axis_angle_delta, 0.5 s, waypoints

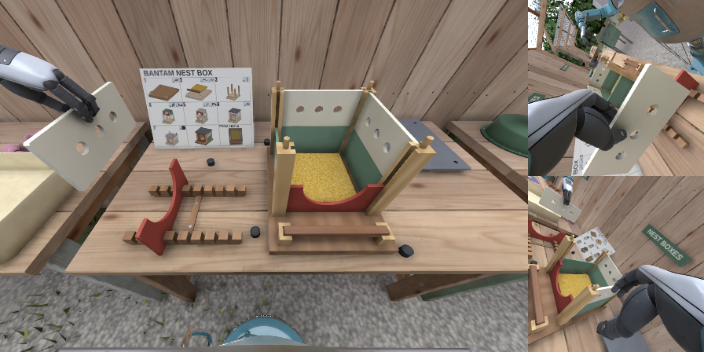R 353 -399 371, 21 14 -97, 80 54 25, 58, tips 15 10 124, 23 83 126, 6 83 125. L 491 371 307, 31 -7 -95, 2 100 -6, 3, tips 16 -39 123, 23 -57 125, 7 -57 124. Base. Head 0 48. Camera 153 0 495, 67 0 -74, 0 -100 0

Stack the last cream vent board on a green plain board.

right position: 0.0 0.0 0.0; rotation: 0.33 0.91 -0.25 0.1; thumb: 0.0 0.0 0.0; index: 0.0 0.0 0.0; middle: 0.0 0.0 0.0
left position: 1.6 -9.1 10.4; rotation: -0.73 0.12 -0.67 0.7; gripper: 0.0; thumb: 0.2 -1.8 -0.8; index: -0.2 1.1 -0.4; middle: -0.1 0.9 -0.4
